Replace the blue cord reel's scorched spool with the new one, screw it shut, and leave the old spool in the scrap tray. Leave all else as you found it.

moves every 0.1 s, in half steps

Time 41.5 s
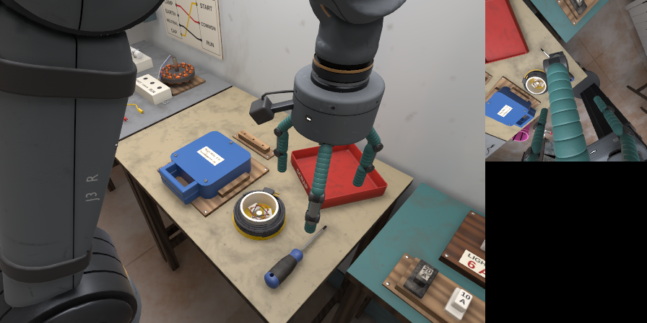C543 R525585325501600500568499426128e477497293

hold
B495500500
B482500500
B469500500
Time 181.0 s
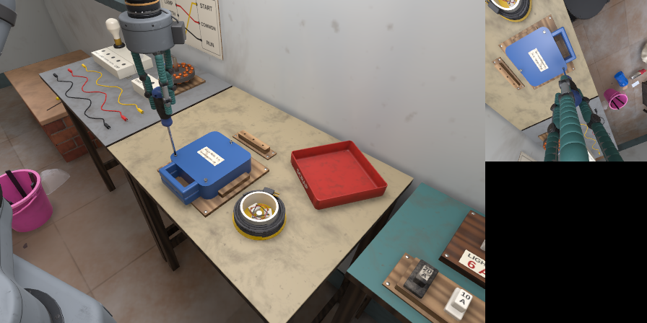C543 R449586400498600499457498410036e428503348

R494506502500392500500
R496506501501392502500
R494506499501390502500
R496506498501392502500
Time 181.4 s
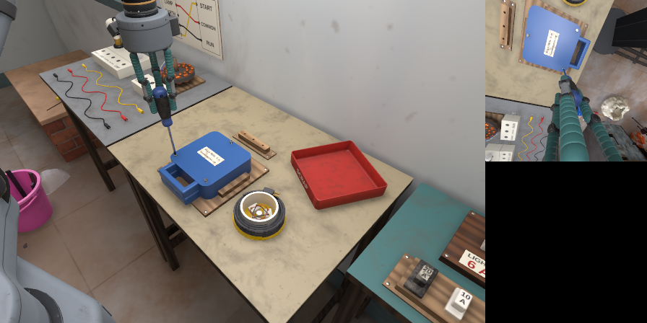C543 R448586400500600498535498406036e428501349

R496506498501392502500
R496506498501392502500
R498506497500394500500
R498506497500392500500e498494494
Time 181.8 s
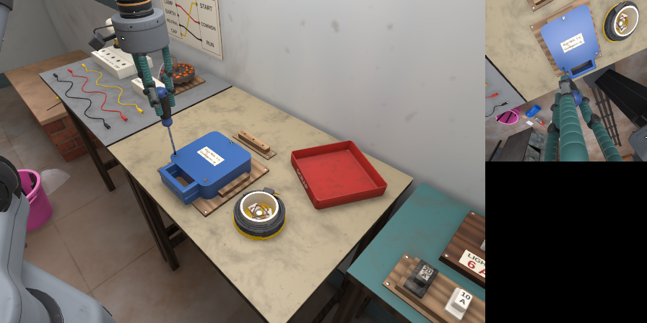C543 R447586399502600498591498459036e428498347

R499506496501392502500
R501506494501392502500
R501506494500392500500
R502504496500392500500
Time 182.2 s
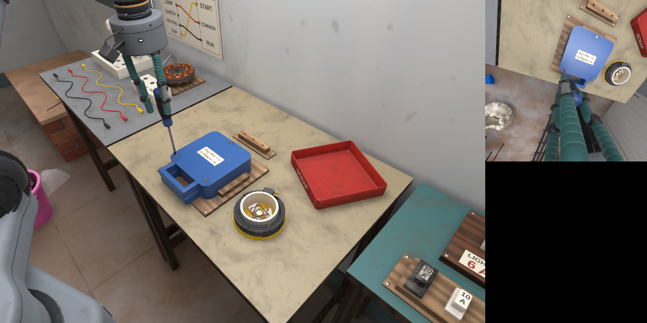C543 R447586398502600500593498537036e428496345

R503504498498390501500
R506504498498392501500
R505504496500392500500e506494495
R505504496500394500500
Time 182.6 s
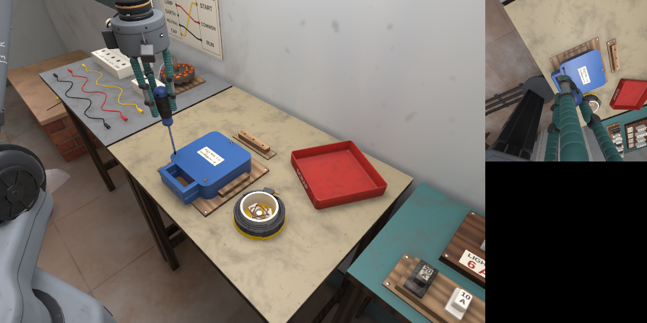C543 R448586397501600502537498593036e431494344

R504504499500402500500
R503496500500444500500
R500488500500498500500
R497488500499552498500
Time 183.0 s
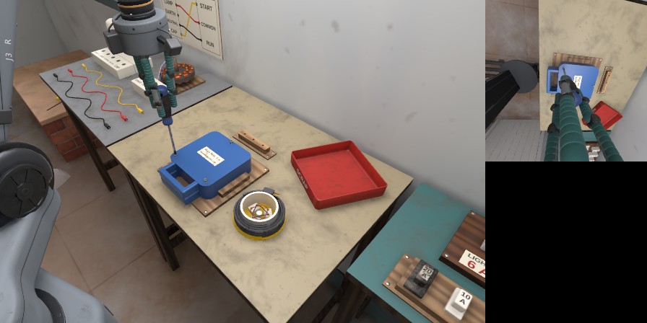C543 R449585397501600502499498600036e432493343

R493494500499592498500
R494500502499610498500
R495500504500614500500
R496500505500614500500
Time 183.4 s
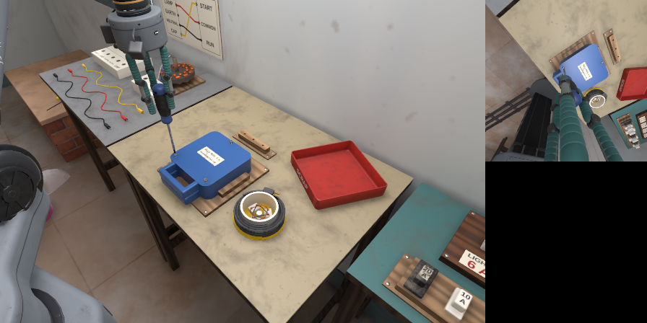C543 R448585398502600500569498573036e430494344

R496500505500612500500e485516511
R498500507499614498500
R498500507499614498500
R502500506499612498500
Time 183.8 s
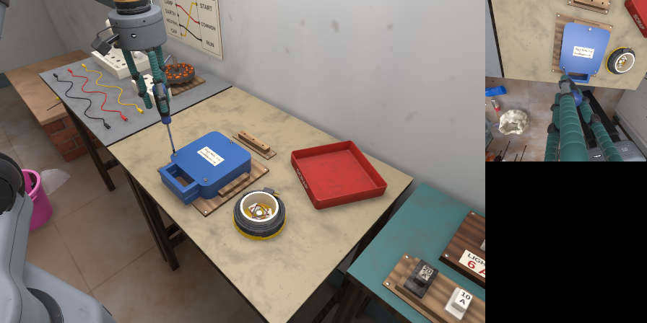C543 R447585399502600498600498496036e427498346

R504500505500614500500
R504500505502614499500
R504500505500614497500
R502500503499614498500
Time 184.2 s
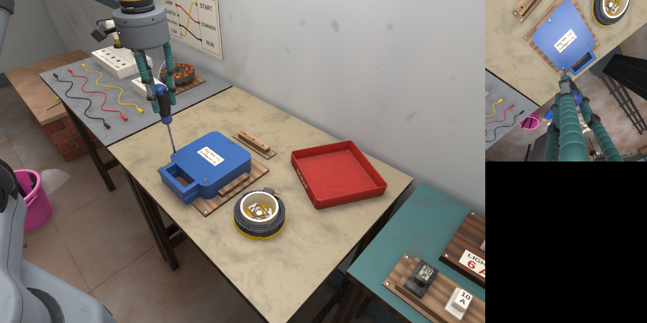C543 R448585400500600498562498422036e428500348

R505500504500612500500
R507500502500614500500
R507500500499614498500e497516500
R506500498499614498500
